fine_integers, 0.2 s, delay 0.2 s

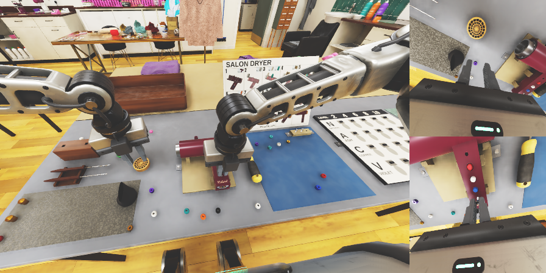R 310 -89 90, 0 2 -100, 0 -100 -2, 8. L 367 154 122, 0 0 -100, 25 -97 0, 27. Base. Head -8 47. Camera 119 -11 455, 68 -9 -73, -13 -99 0
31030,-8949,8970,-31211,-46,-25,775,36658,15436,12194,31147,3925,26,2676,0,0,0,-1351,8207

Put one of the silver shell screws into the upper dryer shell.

31010,-8936,8683,-31169,-42,-41,26,36656,15447,12193,31138,3917,49,2676,-10,0,1,-1359,8207
